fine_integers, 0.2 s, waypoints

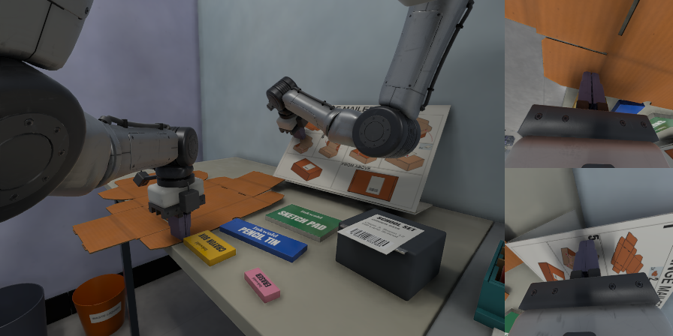R 439 -350 170, 10 -67 -74, -7 -74 66, 0. L 360 143 15, 2 -3 -100, 12 -99 3, 0. Base. Camera -85 368 260, 70 -67 -23, -69 -72 1
43866,-35023,17049,24063,-372,1550,0,36007,14268,1504,31075,1852,293,20,0,0,0

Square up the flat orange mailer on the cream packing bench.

43498,-36377,16368,23940,-231,1686,500,34084,14895,-296,31372,1736,-45,500,-4,0,1
